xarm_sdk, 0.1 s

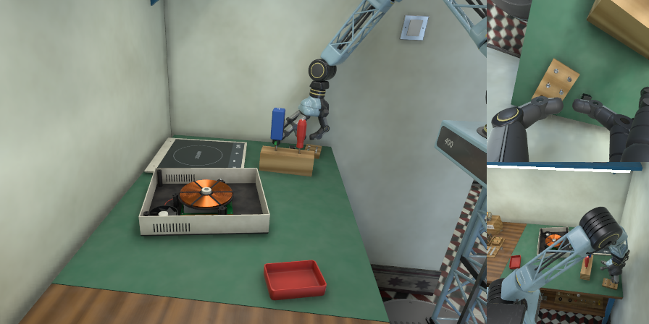R 432 -552 61, 8 2 -100, 97 23 9, 14, tips 0 -20 157, 30 125 157, 0 18 160, -30 124 157. Base. Camera 685 741 557, 0 -90 -43, -100 -2 4
arm.set_servo_cartesian([432.4, -551.5, 60.7, 175.1, 0.2, 103.1])
arm.set_gripper_position(81)
arm.move_thumb(0.0, -19.9, 157.4)
arm.move_index(30.3, 124.9, 156.7)
arm.move_middle(0.0, 17.8, 160.1)
arm.move_ring(-30.3, 124.4, 156.8)
base.move(0.0, 0.0, 0.0)

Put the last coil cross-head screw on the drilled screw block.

arm.set_servo_cartesian([474.0, -547.4, 83.2, 175.1, 0.1, 103.2])
arm.set_gripper_position(83)
arm.move_index(30.3, 124.3, 156.9)
arm.move_middle(0.0, 18.0, 160.5)
arm.move_ring(-30.3, 124.2, 157.1)
base.move(0.1, 0.0, 0.0)
